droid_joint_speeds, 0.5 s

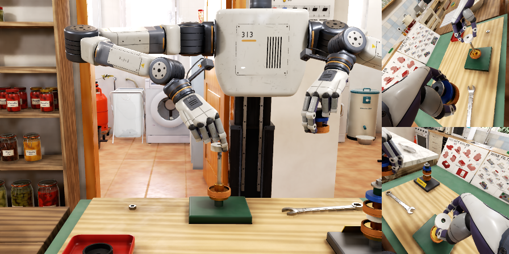R joints 85 67 -102 127 68 -35 52, 442 -135 192, -17 39 -91, 91 41 0, 23, tips 15 19 124, 15 71 126, 6 45 63, -10 43 57, -22 42 51. L joints 59 53 -60 138 58 -77 38, 408 106 235, 0 0 -100, -76 66 0, 51, tips 15 -13 124, 24 -79 126, 6 -79 126, -10 -43 56, -22 -42 51. Torso joints 729. Base. Camera 1378 -158 423, -98 -5 -20, -5 100 0

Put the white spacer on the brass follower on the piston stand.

[-0.05, -0.01, -0.01, -0.03, -0.06, 0.04, 0.02, 0.92, 0.000, 0.000, 0.000, 0.000, 0.000, 0.000, 0.000, 0.000, 0.000, 0.000, 0.000, 0.000, 0.000, 0.000, 0.000, 0.00, 0.00, 0.00, 0.00, 0.00, 0.00, 0.00, 0.62, 0.000, 0.000, 0.000, 0.000, 0.000, 0.000, 0.000, 0.000, 0.000, 0.000, 0.000, 0.000, 0.000, 0.000, 0.000, 0.000, 0.000, 0.000, 0.000]
